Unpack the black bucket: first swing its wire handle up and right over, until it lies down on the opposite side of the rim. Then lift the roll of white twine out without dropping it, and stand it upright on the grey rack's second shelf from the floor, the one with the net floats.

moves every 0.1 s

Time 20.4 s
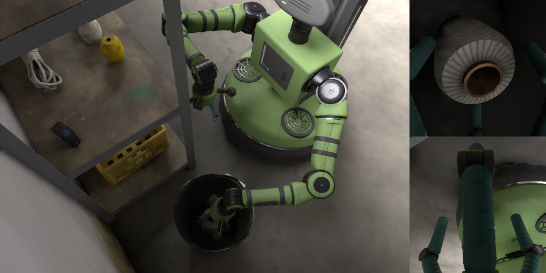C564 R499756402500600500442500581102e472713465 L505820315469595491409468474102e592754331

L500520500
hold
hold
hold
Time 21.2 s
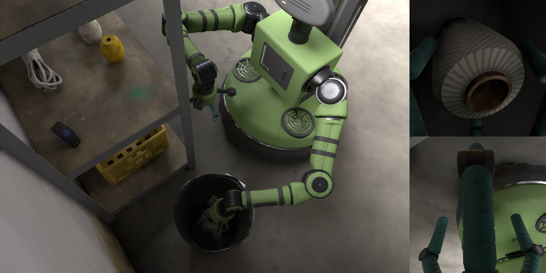C564 R499756402500600500442500581102e472713465 L505823315468594491409467475099e591756332

L502501501500500499490
L501493501500500499490
L501484501
L500475500
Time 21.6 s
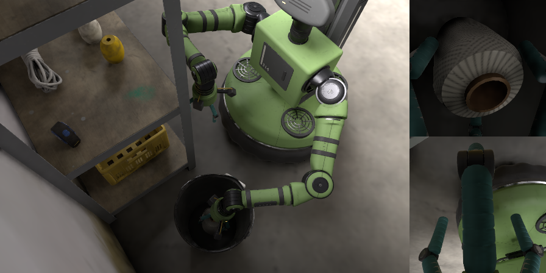C564 R499756402500600500442500581102e472713465 L506821316469595491409468475097e592756331

L499469499500500501490
L499474499500500501490
L500486500500500500490
hold
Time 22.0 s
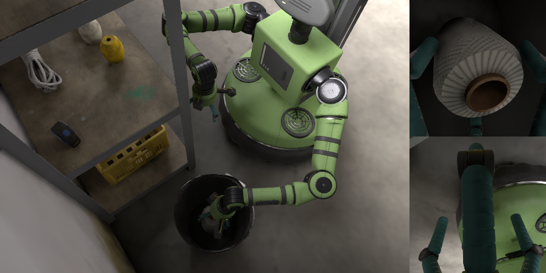C564 R499756402500600500442500581102e472713465 L506814315469595491409468475096e592753330

hold
hold
R500499500 L499497500e500496499
R500497500 L499495500e500493499
R500493500e500493500 L500491499e501490499
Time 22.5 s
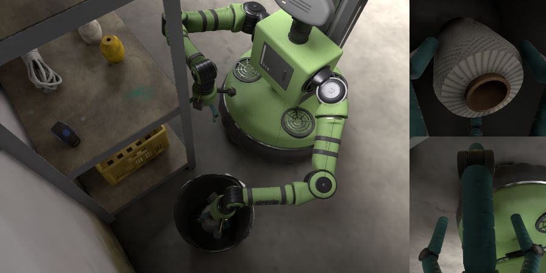C564 R499755402500600500442500581102e472713465 L505813315469595491409468475096e592752330

R500489500e500489500 L501487499e501487499
R500484500e500485500 L501483500e501484499
R500480500e500481500 L500479500e501480500
R500476500e500477500 L500475500e501476500
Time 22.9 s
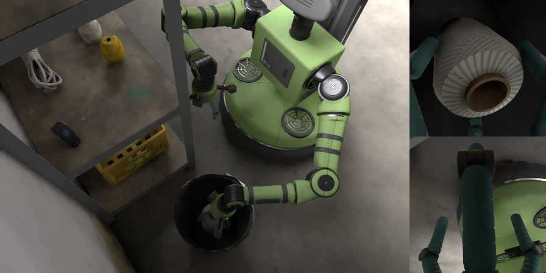C564 R499750402500600500442500581102e472708465 L506807315469595491409468475096e592747329

R500473500e500474500 L500471500e501474500
R500470500e500472500 L500468501e501472499
R500469500e501472500 L500467500e501472499
R500473500e500474500 L500471500e501474499
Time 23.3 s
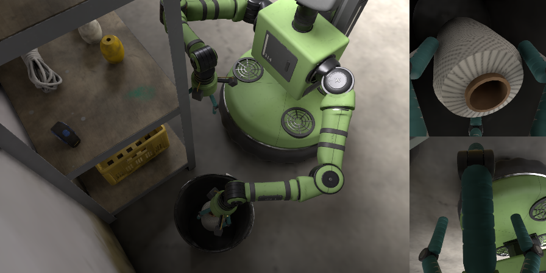C564 R499739402500600500442500581102e472698465 L506797315469595491409468475096e592738329

R500476501e500476500 L500474500e501475500
R501475501e500475500 L500473500e501474500
R501473501e500474500 L500472500e501473500
R500473500e500473500 L500471500e501473500
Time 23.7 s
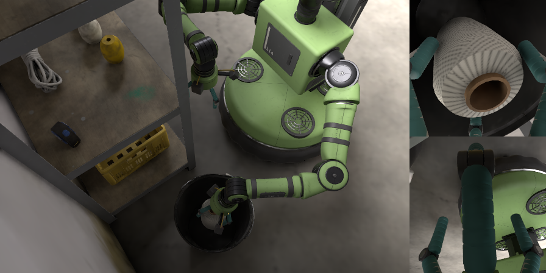C564 R499730402500600500442500581102e472690465 L506788315469595491409468475096e592729329

R500473500e500473500 L500471500e501473500
R500475500e500474500 L500472500e501473500
R500474500e500474500 L500472500e501473500
R500474500e500475500 L500473501e501473500
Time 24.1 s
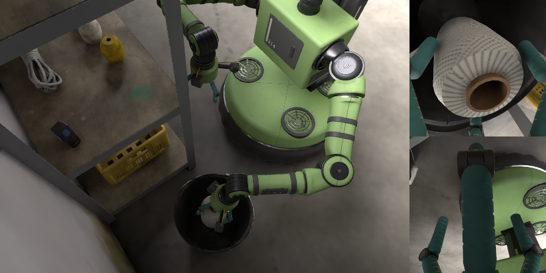C564 R499721402500600500442500581102e472680465 L506779315469595491409468475096e592720329

R500473500e500474500 L500472500e501473500
R500474500e500474500 L500472500e501473500
R500474500e500474500 L500472500e501473500
R500473500e500473500 L500472500e501473500
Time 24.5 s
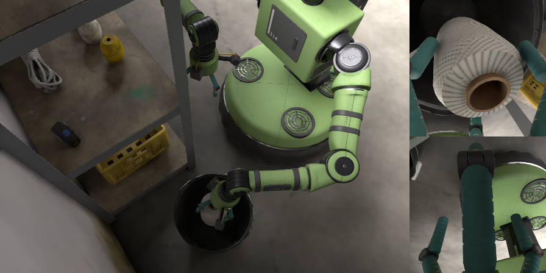C564 R499712402500600500442500581102e472671465 L506770315469595491409468475096e592710329

R500474500e500473500 L500472501e501473500
R501472501e500473500 L500471500e501473500
R501473501e500474500 L500471500e501473500
R500474501e500474500 L500472500e501473500
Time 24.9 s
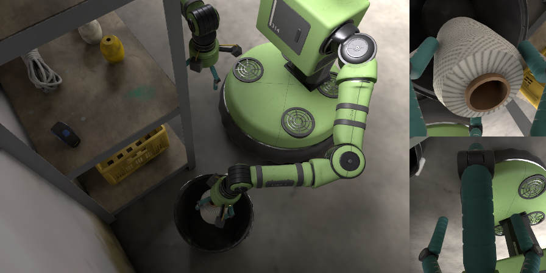C564 R499703402500600500442500581102e472662465 L506761315469595491409468475096e592701329

R500474500e500474500 L500472500e501473499
R500476500e500476500 L500474500e501475500
R500475500e500475500 L500473500e501475500
R500474500e500474500 L500472500e501474500
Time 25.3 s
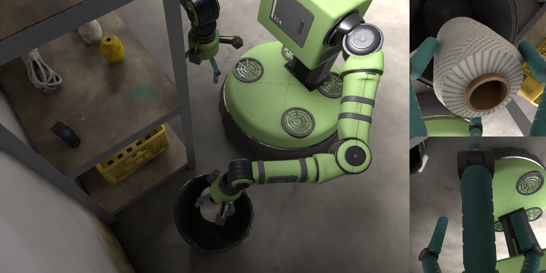C564 R499694402500600500442500581102e472653465 L505752315469595491409468475096e592693329

R500474500e500474500 L500473500e501473500
R500474500e500474500 L500473500e501473500
R500474500e500474500 L501473500e501473500
R501473501e500473500 L500471501e501473500
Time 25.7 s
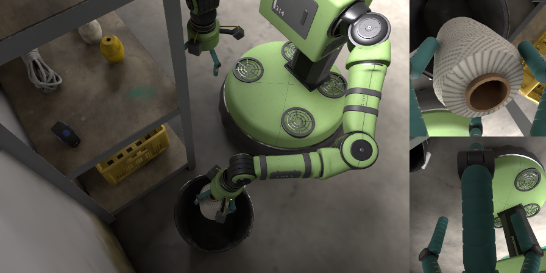C564 R499685402500600500442500581102e472644465 L505743315469595491409468475096e592683329

R501473501e500474500 L500471501e501473500
R501473501e500474500 L500471500e501473499
R500475500e500476500 L500474500e501475499
R500477500e500477500 L501475500e501477500
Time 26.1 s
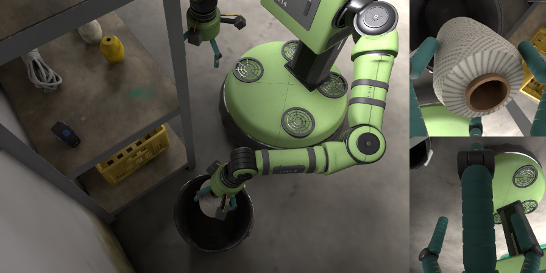C564 R499676402500600500442500581102e472635465 L505734315469595491409468475096e592674329

R500476500e500476500 L501474500e501475500
R500474500e500474500 L500472500e501474500
R500475501e500475500 L500473500e501474500
R500476501e500476500 L500475500e501475500
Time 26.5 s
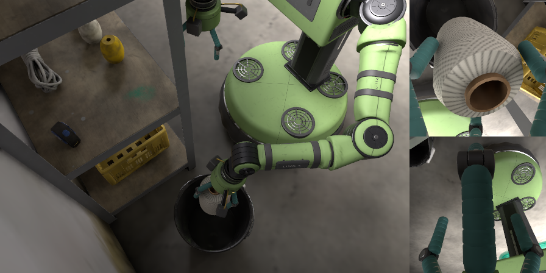C564 R499668402500600500442500581102e472627465 L506725315469595491409468475096e592666329

R500479501e499477500 L500478501e501476500
R500482500e499479500 L500481501e500478501
R500487500e499484500 L500485500e500484501
R500491500e500490500 L500489500e501490501
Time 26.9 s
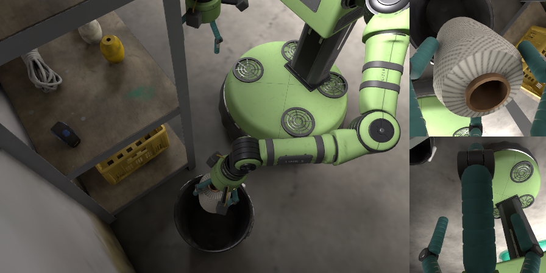C564 R499662402500600500442500581102e472619465 L505720315469595491409468475096e592658330

Le501495500
hold
hold
hold
L497489505500502501500
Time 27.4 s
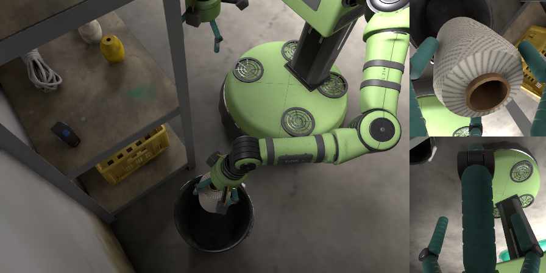C564 R499661402500600500442500581102e472618465 L505719315469595491409468475096e592657330

L493479511500504501500
L486465520500508501500
L481455526500511500500
L476449531500513501500
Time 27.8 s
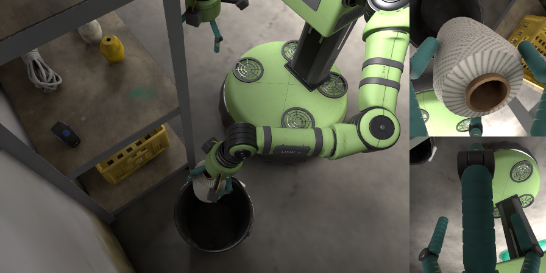C564 R499661402500600500442500581102e472618465 L501708322468594494407467484096e590655329

L473446533500514501500
L470447533500516501500
L467448534500517501500
L464451534500519501500
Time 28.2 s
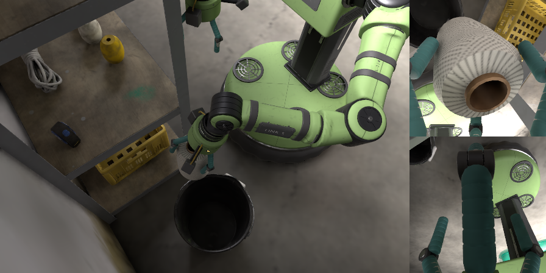C564 R499661402500600500442500581102e472618465 L490690334466594501406466502096e580649330

L462454535500520501500
L459459537500521502500
L457465539501522502500
L456473542501522502500e452479529
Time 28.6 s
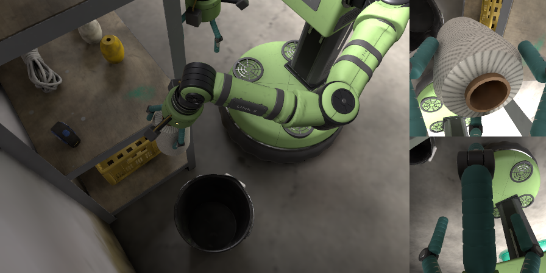C564 R499661402500600500442500581102e472618465 L476677346466594510410465525096e565642337

L455479544501523501500e453480536
L456488547500522502500e453483540
L457495550500522502500e453485547
L460501551500519502500
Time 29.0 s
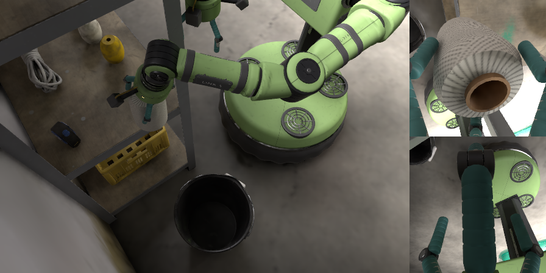C564 R499661402500600500442500581102e472618465 L460674363470593520420464548096e548636351

L465506549500515501500
L474511539500509501500
L483516526
L492517513
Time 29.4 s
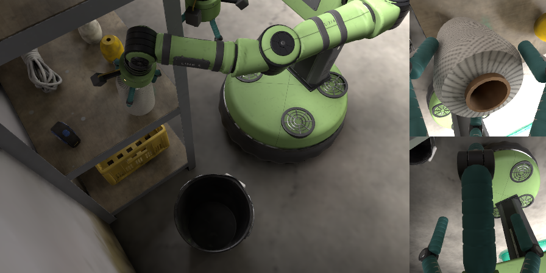C564 R499661402500600500442500581102e472618465 L451678376471593523426463556096e538634366

L497515505
L500509501
L500503500500501500500
hold
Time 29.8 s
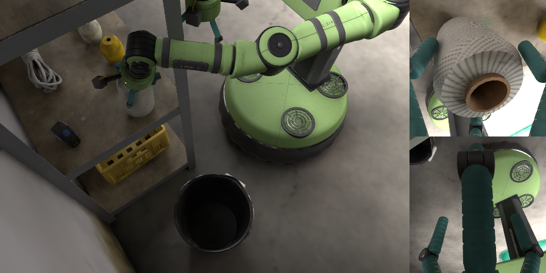C564 R499661402500600500442500581102e472618465 L451682376471593524427463557096e537636368

hold
hold
hold
L501501500500500500510
hold
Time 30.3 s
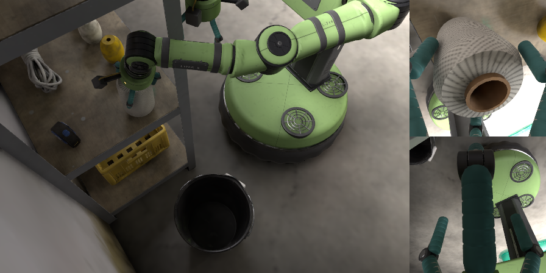C564 R499661402500600500442500581102e472618465 L451682376471593524427463557100e537636368

hold
L500501499
L499497500
L499489501501500501500
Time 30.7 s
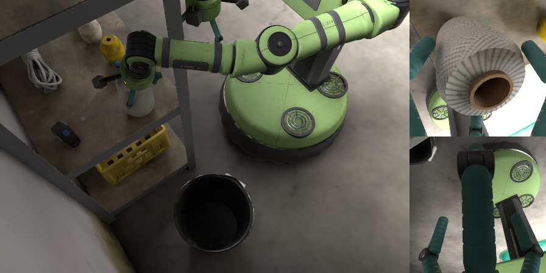C564 R499661402500600500442500581102e472618465 L451681376471593524427463557102e537636368

L499479500
L502471498
L507470489
L514476476
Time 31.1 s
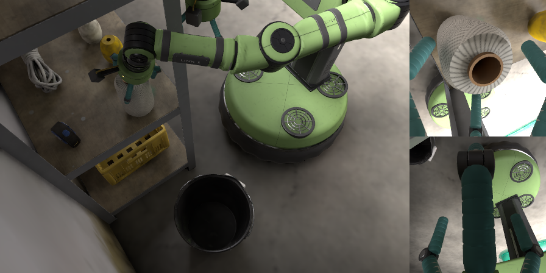C564 R499661402500600500442500581102e472618465 L452673376470592524427462557102e537632367

L521483463
L526490454
L530495451
L534498451e533505458
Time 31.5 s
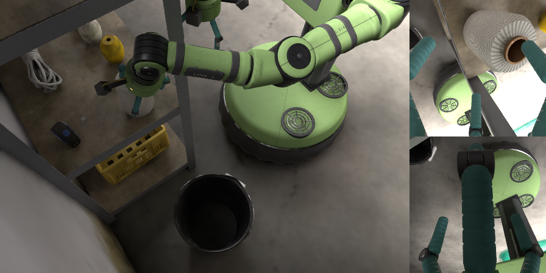C564 R499661402500600500442500581102e472618465 L460669361470592524427462557102e544632356

L537499452
L539500454500500500500
L535500460
L528500468
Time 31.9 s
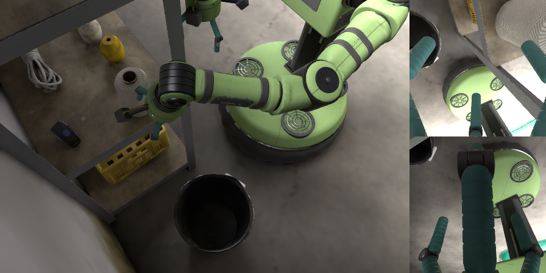C564 R499661402500600500442500581102e472618465 L472668345470592524427461556102e556634343

L519500478
hold
L504500496
hold
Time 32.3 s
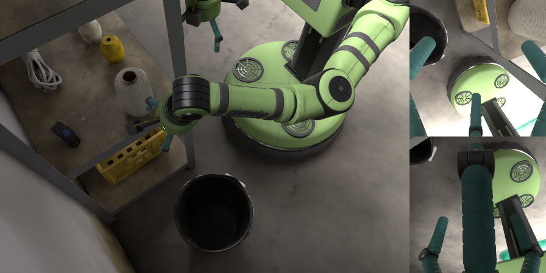C564 R499661402500600500442500581102e472618465 L477668340470592525427461557102e560635339

hold
hold
hold
hold
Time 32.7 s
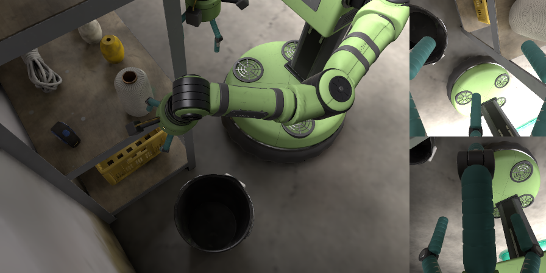C564 R499661402500600500442500581102e472618465 L477668340470592525427461557102e560635339

hold
hold
hold
hold
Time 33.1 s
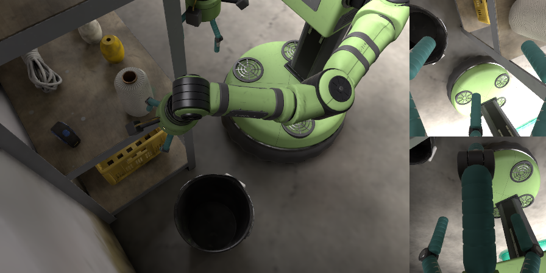C564 R499661402500600500442500581102e472618465 L477668340470592525427461557102e560635339

done
